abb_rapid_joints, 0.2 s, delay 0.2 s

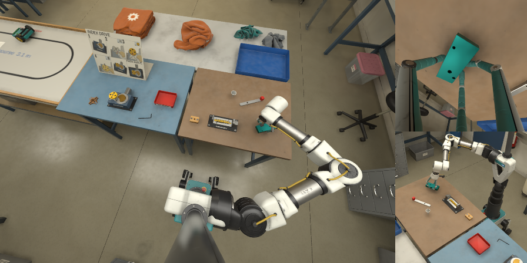R joints 109 58 -111 111 81 -84 26, 606 -363 877, 11 -21 -97, 89 46 0, 42, tips 0 -49 200, 14 10 200, -13 10 200. Torso joints 284. Base. Camera 113 3 1783, 35 9 -93, 22 -97 -1
MoveAbsJ [109.2,57.8,-111.2,110.9,80.5,-84.4,26.0], vmax, fine, tool0;
g_MoveTo 42.2;
Set_thumb [0.0,-48.7,199.9];
Set_index [13.6,10.2,200.2];
Set_middle [-13.3,10.1,200.2];
Set_torso [284.0];
Set_base [0.0,0.0,0.0];

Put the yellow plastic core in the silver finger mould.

MoveAbsJ [112.6,58.5,-108.0,114.3,83.4,-87.3,16.8], vmax, fine, tool0;
g_MoveTo 27.4;
Set_thumb [0.0,-23.5,196.4];
Set_index [8.4,-7.9,195.6];
Set_middle [-9.1,-8.1,196.1];
Set_base [0.1,0.2,0.0];
